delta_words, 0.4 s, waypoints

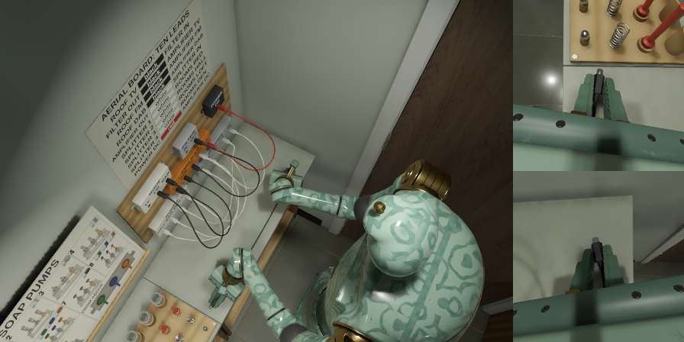R 99 1545 702, 20 71 67, 96 -1 -28, 14. L -167 1545 227, -47 72 -51, -74 -1 67, 14. Base. Camera 1593, -2 91 42, 100 2 0

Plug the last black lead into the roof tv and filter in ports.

R left 8 up 106 near 10 ccw 25 tipleft 8 close 14 L right 26 up 94 away 37 tipnear 1 cw 26 tipleft 1 close 14 B500500500
